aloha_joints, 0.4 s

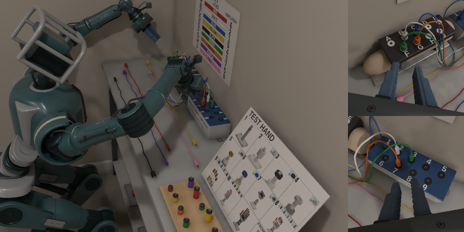R joints 133 38 -114 92 -72 56 13, 574 -131 179, 57 32 -76, 59 -80 11, 17. L joints 111 61 -82 74 -68 75 -31, 582 352 205, 57 -47 -67, -70 -71 -9, 23. Torso joints 141. Base. Camera -38 -1301 951, 34 76 -56, 93 -38 5
[1.945, 1.073, -1.428, 1.283, -1.181, 1.307, -0.537, 0.21, 2.316, 0.670, -1.982, 1.601, -1.252, 0.976, 0.219, 0.16, 0.141, 0.000, 0.000, 0.000]

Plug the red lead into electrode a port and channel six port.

[2.037, 1.045, -1.463, 1.229, -1.268, 1.595, -0.710, 0.21, 2.371, 0.636, -1.967, 1.575, -1.140, 1.269, 0.005, 0.16, 0.141, 0.000, 0.000, 0.000]
